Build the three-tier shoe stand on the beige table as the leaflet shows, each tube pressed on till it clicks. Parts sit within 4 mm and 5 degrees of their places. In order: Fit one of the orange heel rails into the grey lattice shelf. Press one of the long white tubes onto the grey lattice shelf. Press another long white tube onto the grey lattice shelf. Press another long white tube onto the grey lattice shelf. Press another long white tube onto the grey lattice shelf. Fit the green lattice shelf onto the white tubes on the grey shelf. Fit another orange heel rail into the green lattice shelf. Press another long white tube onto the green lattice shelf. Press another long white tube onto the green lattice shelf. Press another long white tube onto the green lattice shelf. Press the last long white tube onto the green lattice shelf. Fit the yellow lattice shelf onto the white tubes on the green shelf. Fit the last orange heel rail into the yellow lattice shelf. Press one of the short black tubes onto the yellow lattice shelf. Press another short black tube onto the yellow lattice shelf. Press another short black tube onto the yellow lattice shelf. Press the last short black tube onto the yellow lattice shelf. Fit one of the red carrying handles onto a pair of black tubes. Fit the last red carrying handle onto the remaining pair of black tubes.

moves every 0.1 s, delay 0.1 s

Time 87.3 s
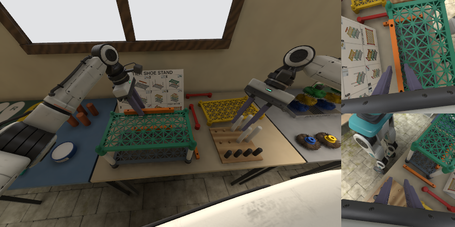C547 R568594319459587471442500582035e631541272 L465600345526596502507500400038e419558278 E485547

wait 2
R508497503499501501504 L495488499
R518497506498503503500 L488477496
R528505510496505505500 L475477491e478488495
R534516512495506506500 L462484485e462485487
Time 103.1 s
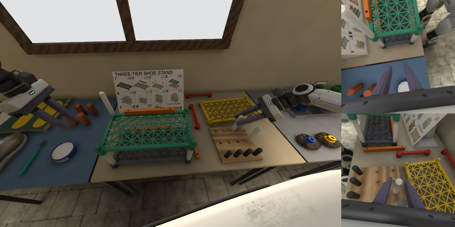C547 R588620348437576511517499599039e631543270 L398594319526596502507500400038e378551247 E485547

hold
hold
hold
R500497500
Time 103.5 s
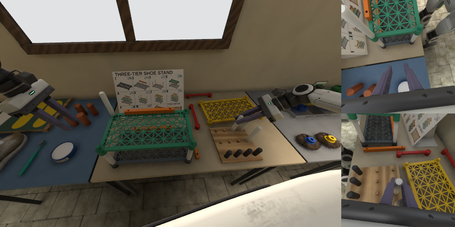C547 R588620348437576511517499599020e631543270 L398594319526596502507500400038e378551247 E485547

R500485500
R499470500
R497457499
R494451498
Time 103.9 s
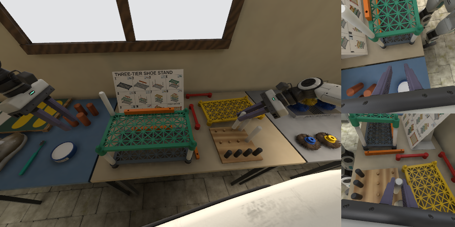C547 R588611348437577512517499599020e632540268 L398594319526596502507500400038e378551247 E485547

R489450497499499500500
R483451495
R476455492500498501500
R469460490
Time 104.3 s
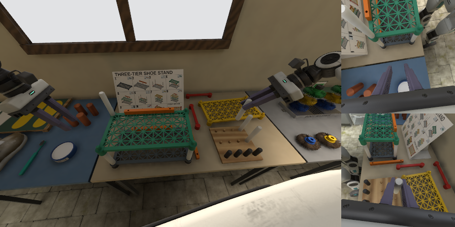C547 R580587345437577510515499599020e634535264 L398594319526596502507500400038e378551246 E485547

R462468489500498501500
R457475487
R453482486500498500500
R451488485500497501500
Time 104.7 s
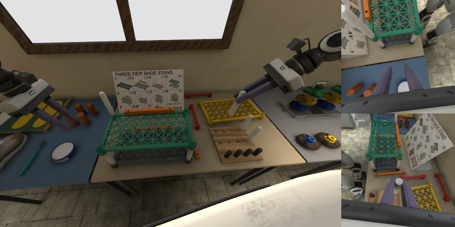C547 R562575340437577509513499599020e633535265 L398594319526597502507500400038e378551247 E485547

R450494485500497501500
R450497485500498501500
R450499485500498501500
R450499484499497500500e489510525
